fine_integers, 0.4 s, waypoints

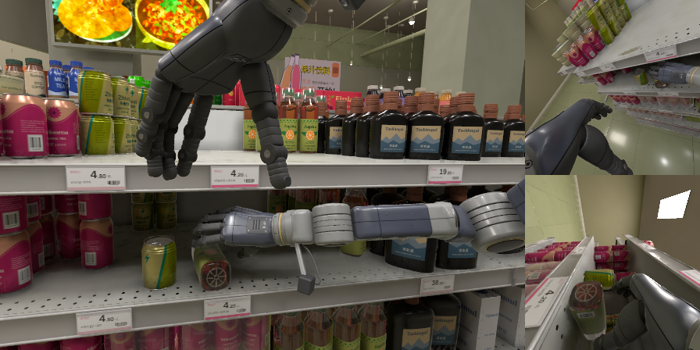R 715 -136 73, 80 -26 -54, 52 76 40, 87, tips 15 -4 124, 21 98 126, 4 98 125, -13 99 122, -28 99 105. L 508 107 269, 0 0 -100, -100 0 0, 96, tips 15 12 123, 21 -106 124, 4 -106 125, -13 -107 122, -28 -104 102. Camera 333 319 299, 52 -84 -13, -85 -53 2
71483,-13586,7251,8464,19692,1026,8748,1492,-445,12420,2087,9816,12567,432,9790,12532,-1270,9852,12152,-2777,9893,10522,50808,10677,26950,22217,-22191,-33,9600,1508,1197,12309,2108,-10565,12424,401,-10619,12530,-1251,-10689,12154,-2812,-10438,10221

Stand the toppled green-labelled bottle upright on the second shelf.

76130,-16514,5139,9480,20336,2779,8843,1448,-512,12424,2093,9833,12563,438,9774,12533,-1262,9920,12201,-2766,9893,10526,50816,10687,26939,22222,-22196,-23,9600,1508,1197,12309,2108,-10565,12424,401,-10619,12530,-1251,-10690,12154,-2812,-10438,10221
